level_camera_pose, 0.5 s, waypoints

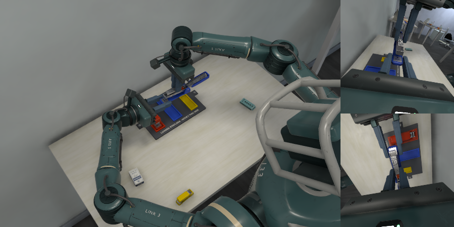R 11 947 792, -7 100 -5, -57 0 82, 12. L -30 989 762, 81 18 56, 57 -1 -82, 28. Base. Camera 1124, -1 81 58, 100 1 0
R503737448493600495443500582012 L493747441581518556557499418028 B500500500

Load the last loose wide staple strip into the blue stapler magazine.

R503738448493600495443500582010 L493747441581518556557499418024
